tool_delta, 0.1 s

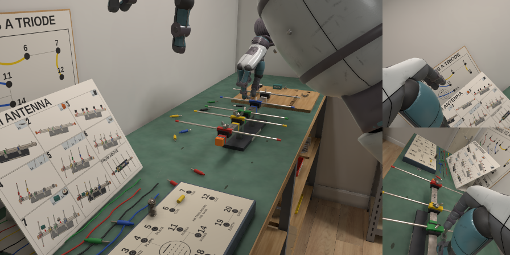R 205 333 1187, -2 100 -3, -73 -4 -68, 15, tips 22 33 153, 23 82 155, 9 55 79. L -71 46 607, -34 91 25, 73 42 -55, 119, tips 21 14 152, 30 -130 154, 6 -130 154. Base. Camera 498, 0 37 93, 100 0 0

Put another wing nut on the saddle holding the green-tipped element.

R511529509499500492485t501513497i502488497m500500500 L500500500500500500500t500500500 B500500500
